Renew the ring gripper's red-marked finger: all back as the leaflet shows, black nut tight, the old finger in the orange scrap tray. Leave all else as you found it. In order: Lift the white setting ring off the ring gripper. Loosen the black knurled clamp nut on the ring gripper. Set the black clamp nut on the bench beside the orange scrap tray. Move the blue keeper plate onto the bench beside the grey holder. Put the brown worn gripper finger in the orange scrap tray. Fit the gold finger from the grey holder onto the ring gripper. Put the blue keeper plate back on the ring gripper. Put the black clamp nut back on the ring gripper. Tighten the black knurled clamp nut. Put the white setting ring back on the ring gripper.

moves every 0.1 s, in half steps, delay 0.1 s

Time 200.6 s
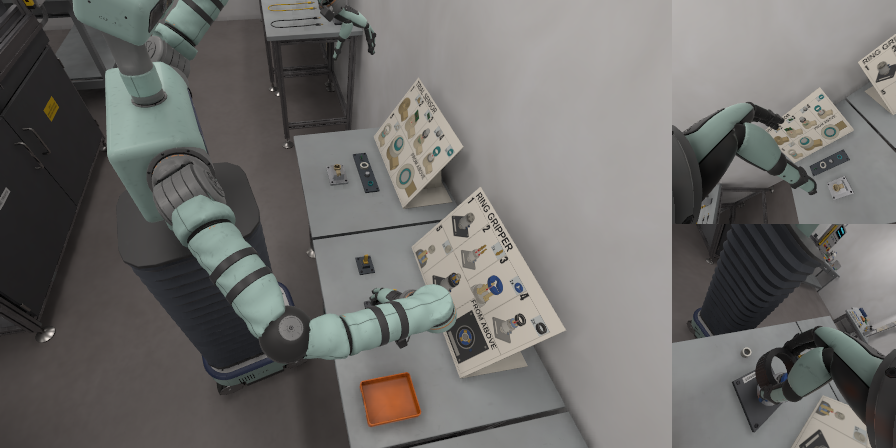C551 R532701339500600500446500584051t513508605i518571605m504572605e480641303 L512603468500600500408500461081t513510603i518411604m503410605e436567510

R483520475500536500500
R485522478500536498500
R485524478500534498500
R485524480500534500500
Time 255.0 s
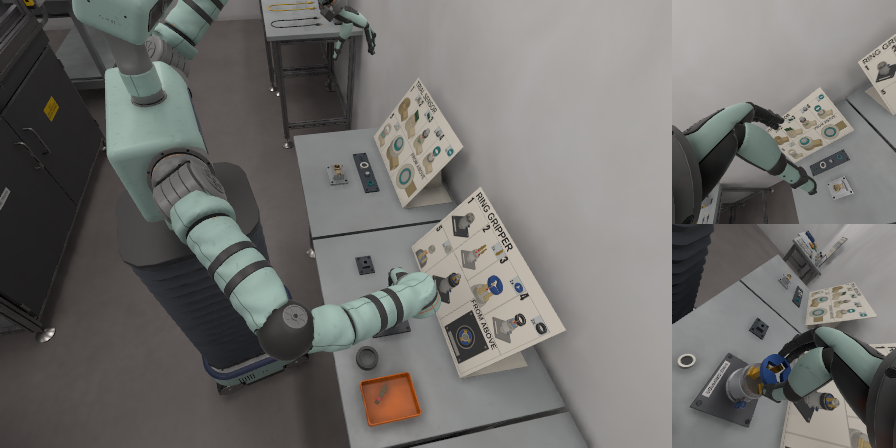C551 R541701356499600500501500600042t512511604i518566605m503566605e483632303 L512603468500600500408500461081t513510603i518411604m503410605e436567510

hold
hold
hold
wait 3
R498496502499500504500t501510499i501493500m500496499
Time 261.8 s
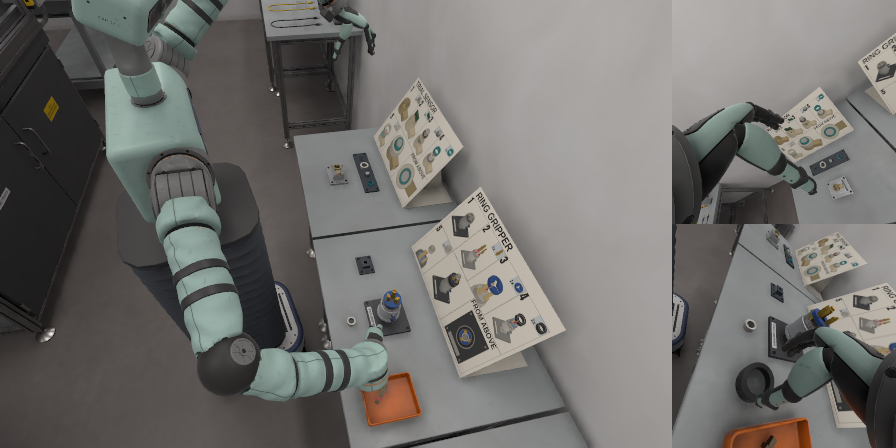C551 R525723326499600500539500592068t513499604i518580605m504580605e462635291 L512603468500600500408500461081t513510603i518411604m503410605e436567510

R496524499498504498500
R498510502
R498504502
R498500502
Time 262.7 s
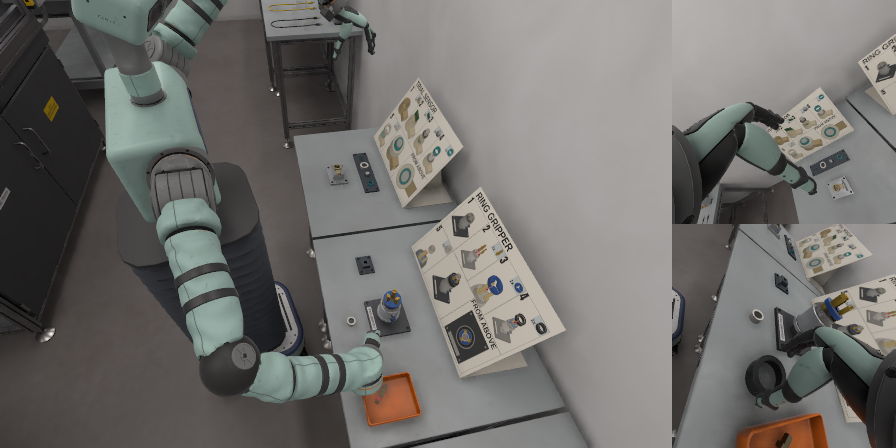C551 R524728326500600500541500591068t513499604i518580605m504580605e461639292 L512603468500600500408500461081t513510603i518411604m503410605e436567510

R498532502
R498532502
R498522502
hold
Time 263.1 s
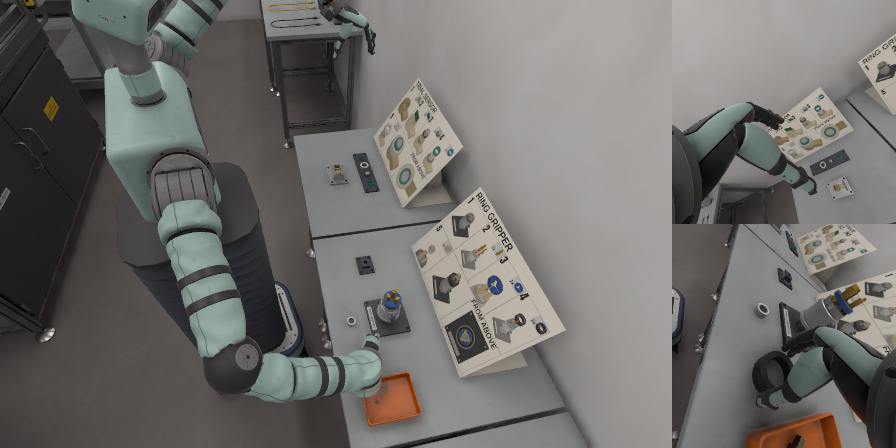C551 R524734326500600500541500591068t513499604i518580605m504580605e461645294 L512603468500600500408500461081t513510603i518411604m503410605e436567510

R498500500
hold
hold
Rt500503500i500495500m500497500
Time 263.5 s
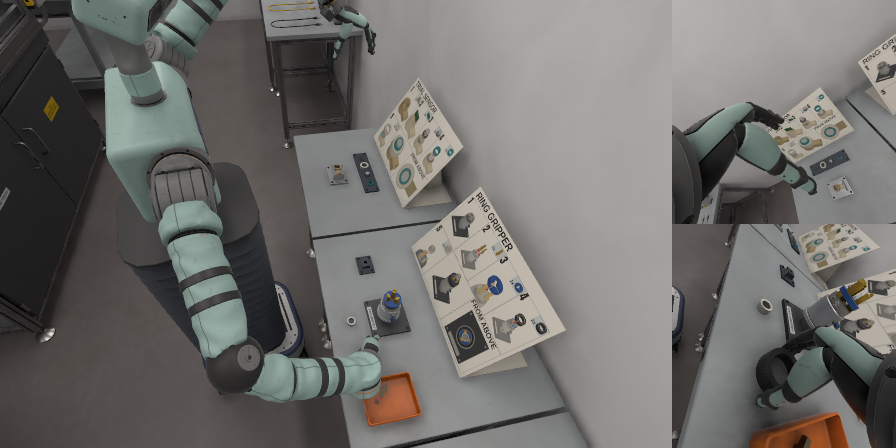C551 R524735326500600500541500591067t513499604i518580605m504580605e462646294 L512603468500600500408500461081t513510603i518411604m503410605e436567510

Rt500505500i500493500m500494500
hold
Rt500505500i500493500m500495500
Rt500505500i500494500m500495500
Rt500505500i500494500m500495500
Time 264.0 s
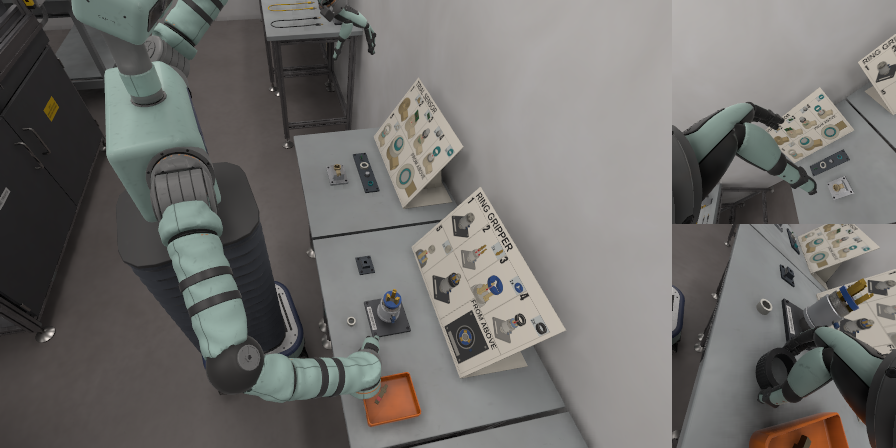C551 R524735326500600500541500591054t513505604i518571605m504572605e462646294 L512603468500600500408500461081t513510603i518411604m503410605e436567510

Rt499500500i500500501m500495500
Rt500502500i500498500m499500500
Rt500507500i500496500m500499500
Rt501512500i500492500
Rt500513500i500493500m500497500
Ri500492500m500496500
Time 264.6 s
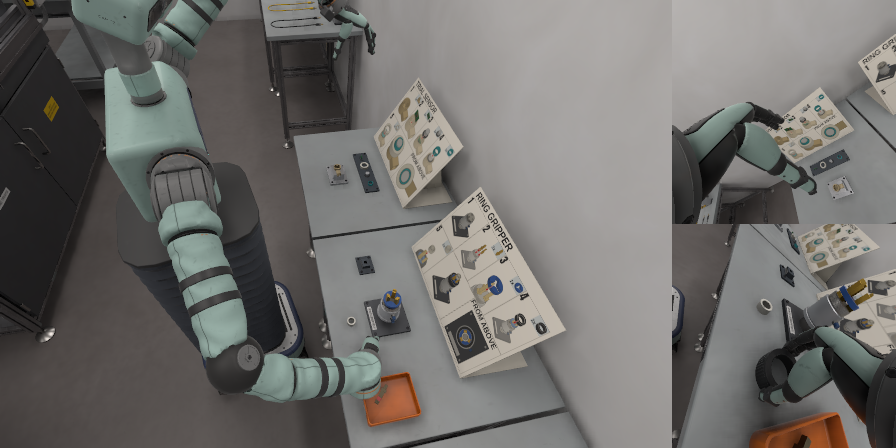C551 R524735326500600500541500591052t513506605i518570606m504571605e461646294 L512603468500600500408500461081t513510603i518411604m503410605e436567510

hold
R498496502t501512499
Ri499492499
R498494502
R498480502500494500500
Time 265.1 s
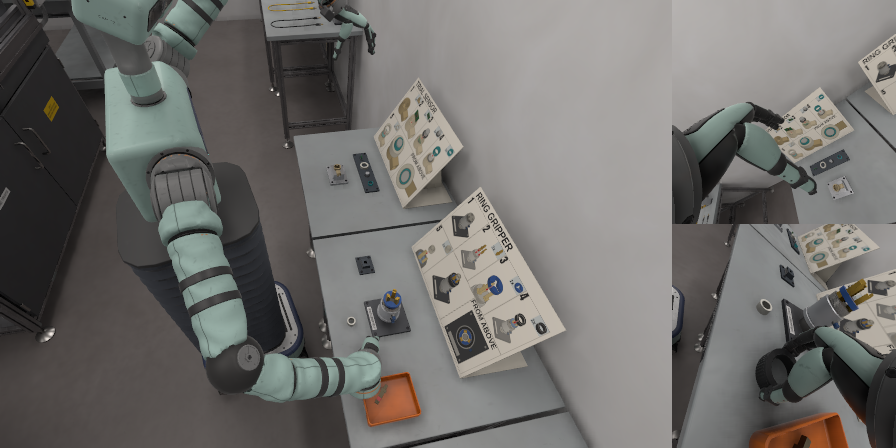C551 R524735326500600500541500591051t513506604i518570605m504571605e462646294 L512603468500600500408500461081t513510603i518411604m503410605e436567510

R498466502500488500500
R498458502500480500500
R499454504500472500500
R501452506500466500500
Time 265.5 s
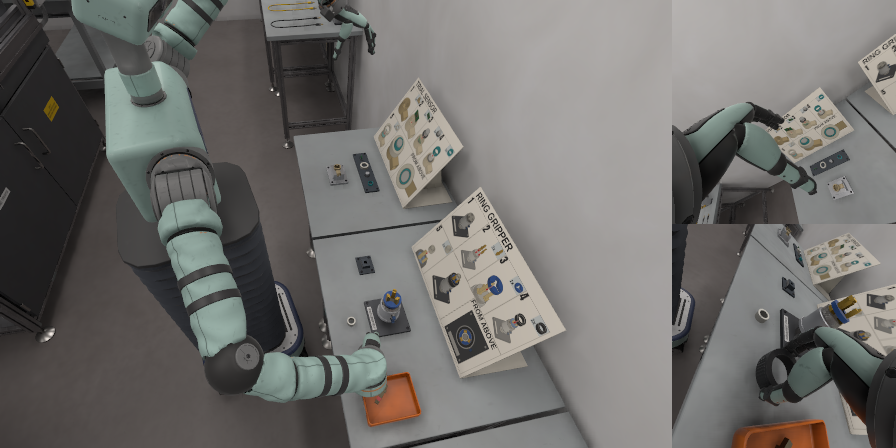C551 R525727326500600500527500596051t513506604i517570605m503571605e463641293 L512603468500600500408500461081t513510603i518411604m503410605e436567510

R503454508500464500500e523482505
R505458511500464502500e525482508
R504460513500464502500
R504462513500464500500
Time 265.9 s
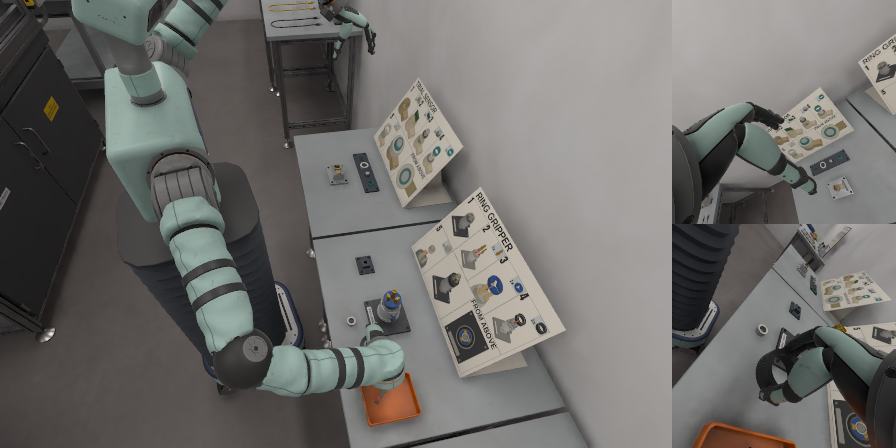C551 R526718328500600499499501600051t513506604i517570605m503571605e468637294 L512603468500600500408500461081t513510603i518411604m503410605e436568510

R504462515500466500500
R506464517500466502500
R506466517500466502500
R508468517500464500500
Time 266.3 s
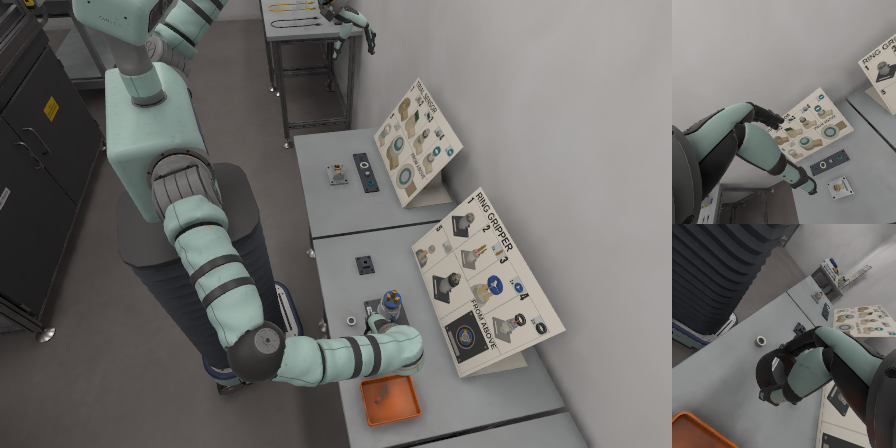C551 R528711331499600499473501596051t513506604i517570605m503571605e473636297 L512603468500600500408500461081t513510603i518411604m503410605e436567510

R507470519500464500500
R507470521500466500500
R509470521500466500500
R509472521500464500500
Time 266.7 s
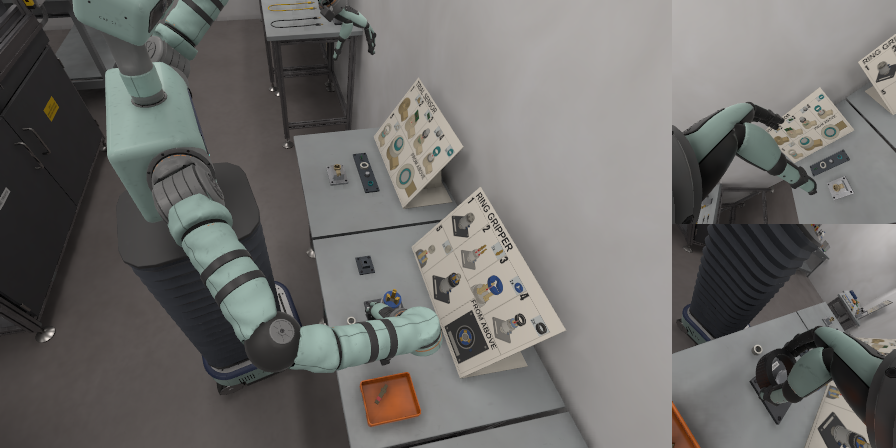C551 R530705336500600499448500585051t513506604i517570605m503571605e479636301 L512603468500600500408500461081t513510603i518411604m503410605e436567510

R509474523498464500500
R511474526498466500500
R511476526500466502500
R513476526500466502500
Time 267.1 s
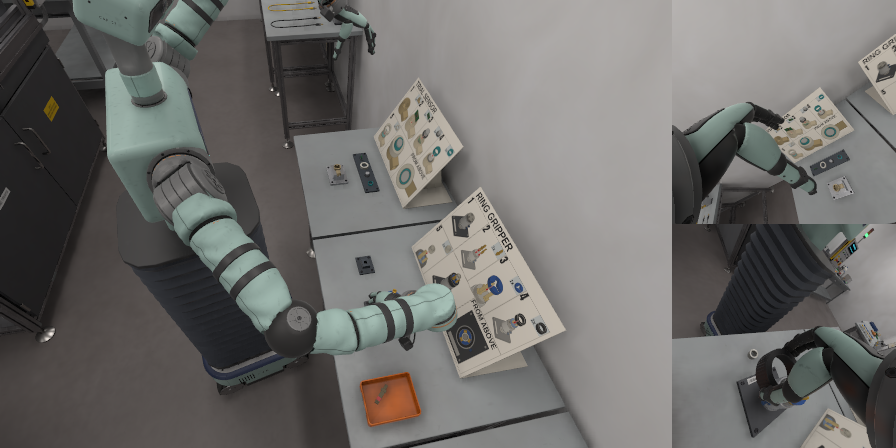C551 R533700341500600499426500568051t513506604i517570605m503571605e486637307 L512603468500600500408500461081t513510603i518411604m503410605e436567510

R514478530500464500500
R514480530498464500500
R514480532498466500500
R515484536500466500500
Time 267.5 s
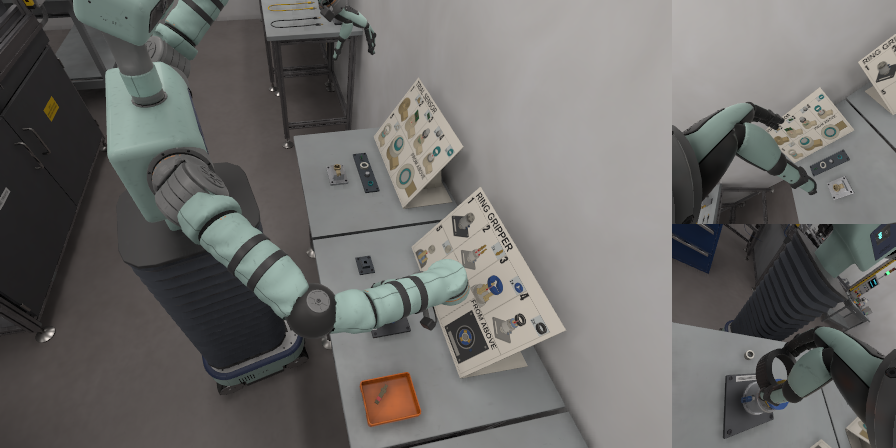C551 R537696347500600499411500545051t513506604i517570605m503571605e493637316 L512603468500600500408500461081t513510603i518411604m503410605e436567510

R517490537500466500500
R515502534500468500500
R512512528500472500500
R506522517498480498500
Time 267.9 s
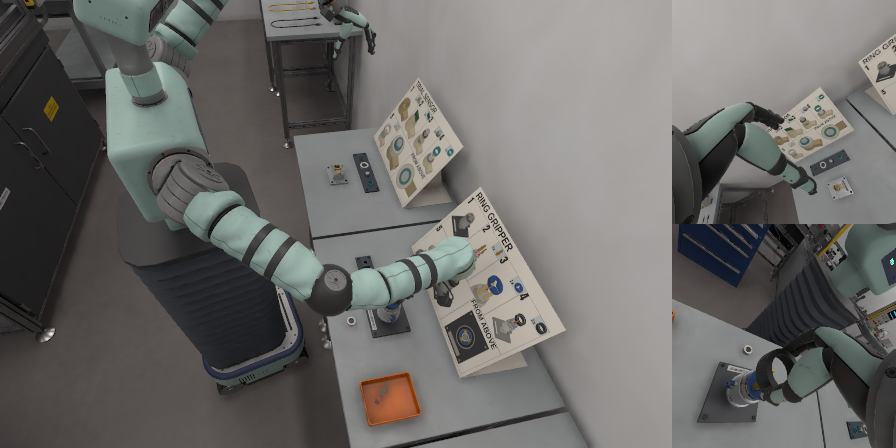C551 R541697354499600499402499522051t513506604i517570605m503571605e500639326 L512603468500600500408500461081t513510603i518411604m503410605e436567510

R499530508498488498500
R496528501500494500500
R496520501
R496510501
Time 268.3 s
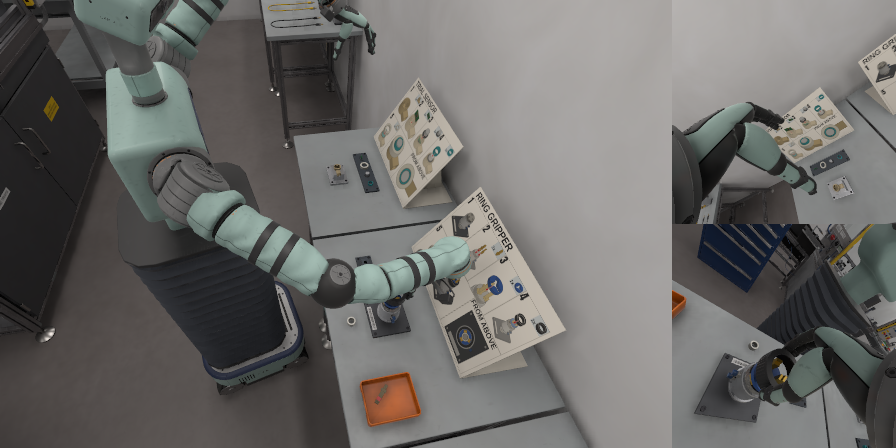C551 R541704355499600499401500516051t513506604i517570605m503571605e500643330 L512603468500600500408500461081t513510603i518411604m503410605e436567510

hold
R498496502
hold
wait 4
R494500499504500499500
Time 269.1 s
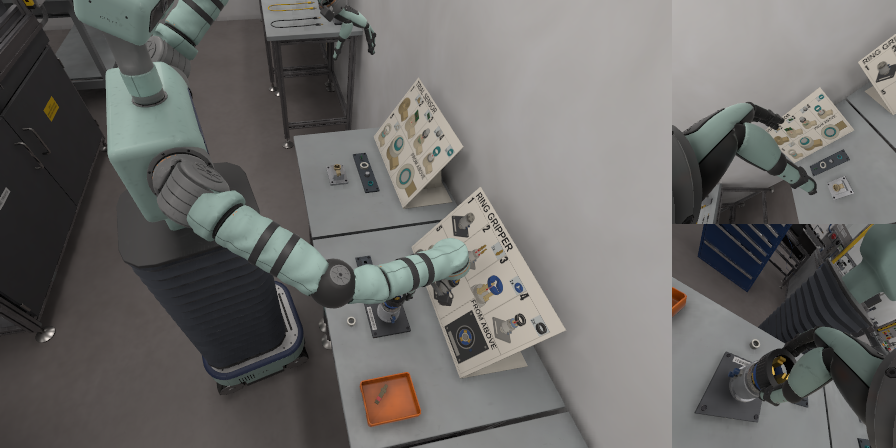C551 R541705355500600499401500516051t513506604i517570605m503571605e500643330 L512603468500600500408500461081t513510603i518411604m503410605e436567510

R492504499508500499500
R494510499
R496512499t500512499
R496512501
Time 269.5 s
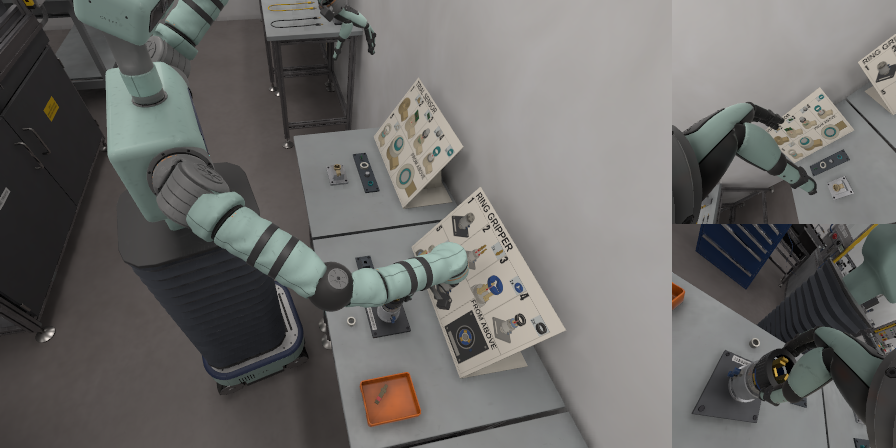C551 R541707355500600502401499516051t513506604i517570605m503571605e499645329 L512603468500600500408500461081t513510603i518411604m503410605e436567510

R496512501
R498512502
R498508502
R496502499
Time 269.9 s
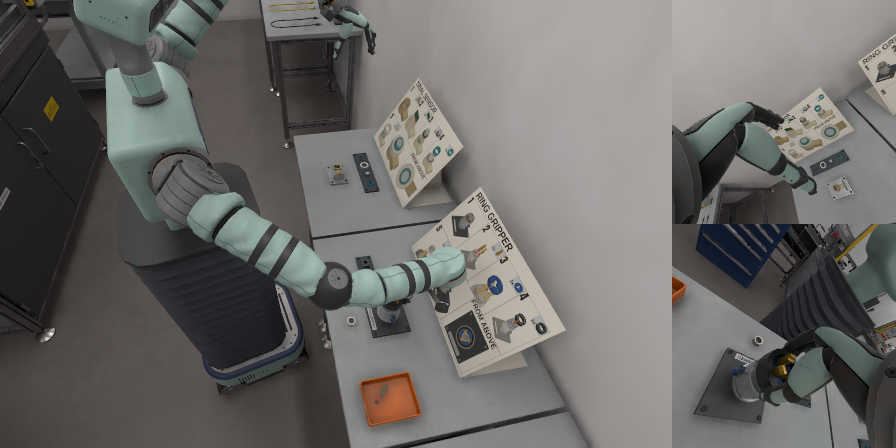C551 R541711355500600502401499516051t513506604i517570605m503571605e499647331 L512603468500600500408500461081t513510603i518411604m503410605e436567510

hold
hold
R498496502500522500500t500513500i500490499m501495499
R496496501500548500500t500515499i500489499m501494499
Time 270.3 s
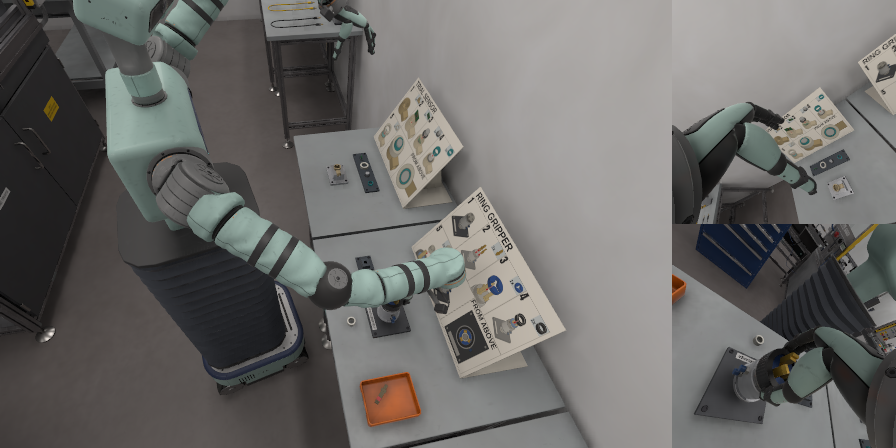C551 R541711355500600502402499519051t513506604i517570605m503571605e499647330 L512603468500600500408500461081t513510603i518411604m503410605e436567510

R496498501500572500500
R496498501500592502500t501516499
R496496501502602502500t502516499
R498498502502604502500
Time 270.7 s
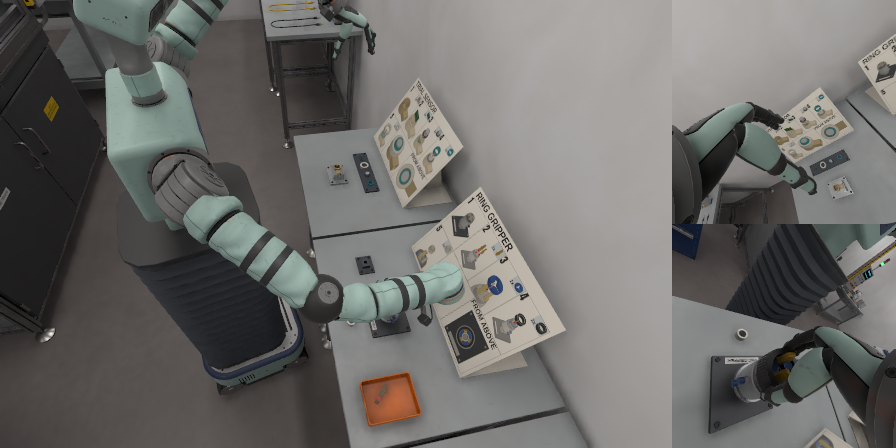C551 R540711355500600502430499571051t511507604i518570605m504571605e491648318 L512603468500600500408500461081t513510603i518411604m503410605e436567510

R498498502502604502500e441490429
R498498502502604500500
R498498500502604500500
R498498500502602502500
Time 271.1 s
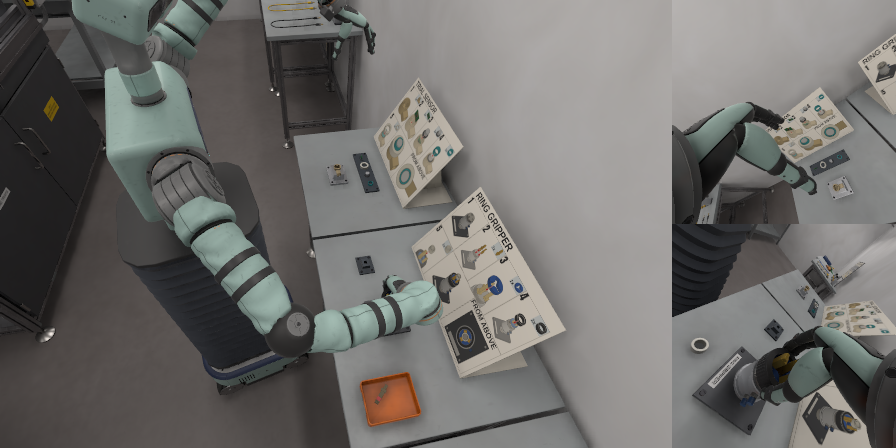C551 R540711356500600501502499600051t512507604i518570605m504571605e478644303 L512603468500600500408500461081t513510603i518411604m503410605e436567510

R498498500500592500500
R498498500500582500500
R496498499502578500500
R496498501504574501500e477516491
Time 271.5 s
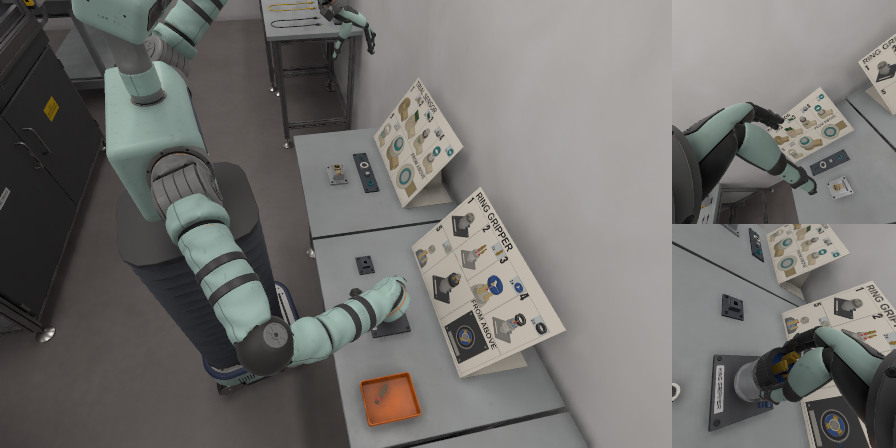C551 R540711356499600501565500576051t513508605i518571605m505572605e474635298 L512603469500600500408500461081t513510603i518411604m503410605e436567510

R496498501502572500500t501514499i498487499m499493499e460566496
R496498499500582500500
R498498500500596500500
R498496500500602500500
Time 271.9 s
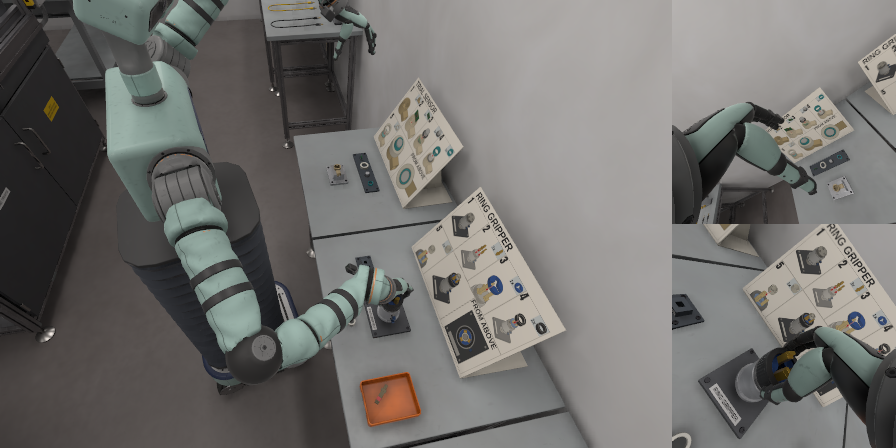C551 R541711357499600503597500526051t513508605i517571605m503572605e467650299 L513603468500600500408500461081t513510603i518411604m503410605e436567510

R498496498498604502500
R498498498498606502500
R498496500498606502500
R498496500498604502500
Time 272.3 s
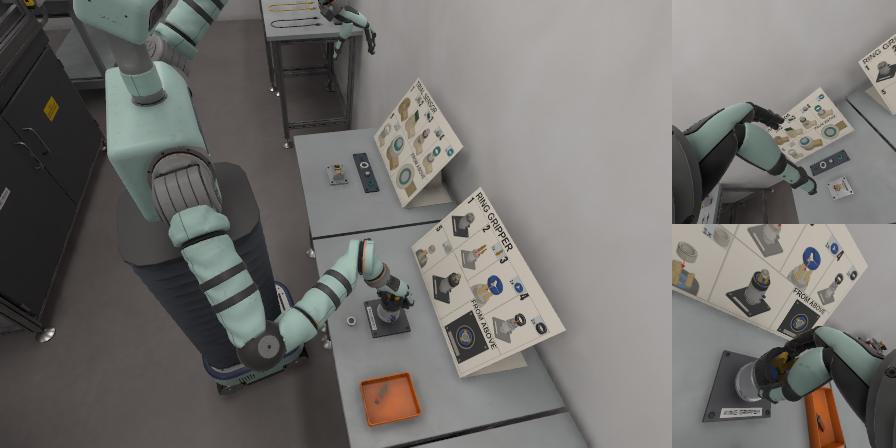C551 R541711356500600504586502449051t515507605i517571605m503571605e469669315 L513603468500600500408500461081t513510603i518411604m503410605e436567510

R498496498498604502500
R498494500498592502500t498516499e504572658
R496494501498570502500e499550649
R494496503497544504500t499518498i500491499m501496499
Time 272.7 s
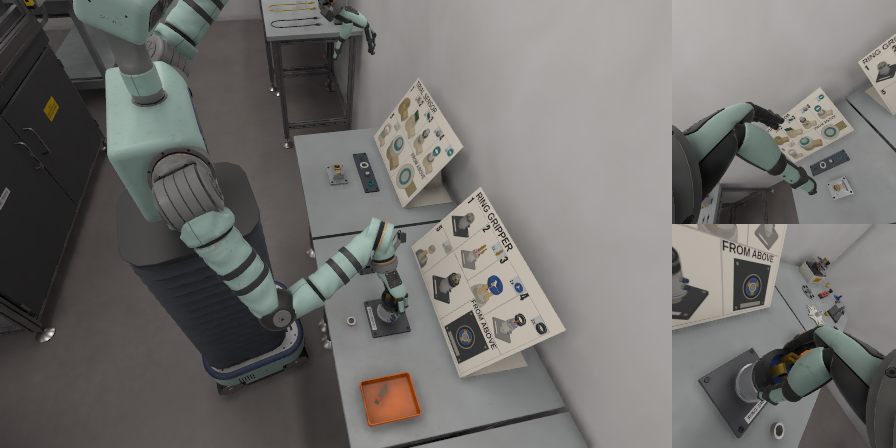C551 R542711356501600504531503405051t514506605i517569605m503570605e469684346 L513603468500600500408500461081t513510603i518411604m503410605e436567510

R494496503498518502500
R494496501498504500500
Rt499515499i499489499
hold
